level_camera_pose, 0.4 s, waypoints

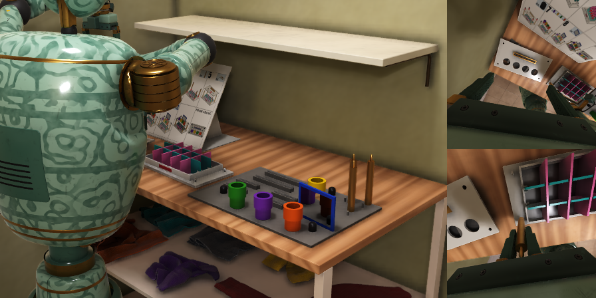R -265 589 1846, 0 100 -1, 72 0 -69, 18. L -406 365 2059, 0 100 0, 88 0 -47, 110. Base. Camera 685, 0 33 94, 100 1 0
R434647711500600499572500431018 L399591765500600500588500453110 B500500500

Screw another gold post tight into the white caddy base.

R434646711501600499573499432029 L399591765500600500589500454110
